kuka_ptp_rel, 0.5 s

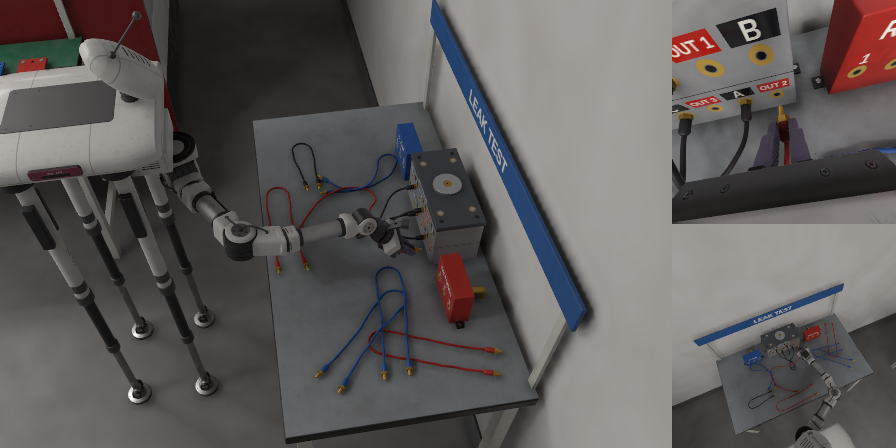R joints 67 92 -97 80 -101 42 20, 921 -281 61, 68 -2 -73, -1 -100 1, 14. Torso joints 631. Base. Camera 519 -1439 1621, 9 64 -76, 99 -16 -2

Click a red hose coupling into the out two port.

PTP_REL {A1 -1.47, A2 -1.07, A3 -0.38, A4 -2.33, A5 0.13, A6 -0.63, A7 -1.13}
GRIP(7.2)
